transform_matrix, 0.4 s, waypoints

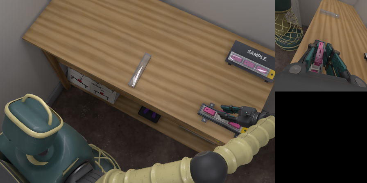R 721 -410 102, -17 79 -59, 98 21 -1, 22. Camera 123 -471 1567, 26 27 -93, 67 -74 -3
matrix: -0.117 0.978 -0.171 0.721 0.581 0.207 0.787 -0.410 0.805 -0.007 -0.593 0.102; gripper: 0.022

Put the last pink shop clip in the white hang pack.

matrix: -0.122 0.977 -0.175 0.721 0.580 0.213 0.786 -0.413 0.805 -0.006 -0.593 0.083; gripper: 0.000
